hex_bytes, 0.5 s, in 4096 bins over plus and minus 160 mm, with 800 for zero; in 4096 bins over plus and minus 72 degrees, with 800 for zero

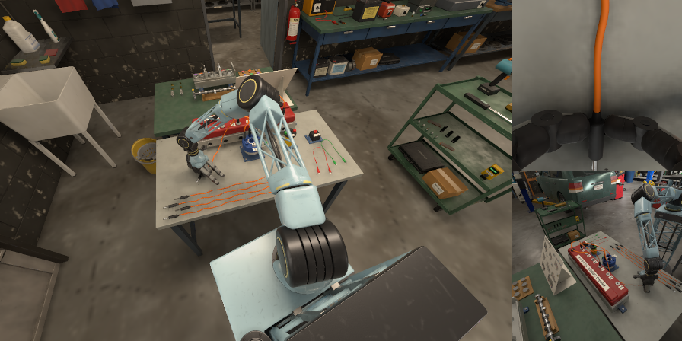R -315 970 682, 7 99 -9, 90 -10 -42, 12, tips 0 -19 157, 30 121 160, 0 16 160, -30 124 157. Base. Camera 974, 0 81 59, 100 0 0

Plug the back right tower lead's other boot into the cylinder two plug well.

7FD82576A800800800FFF8008DF76F80075389580069B6F7800767877800800800
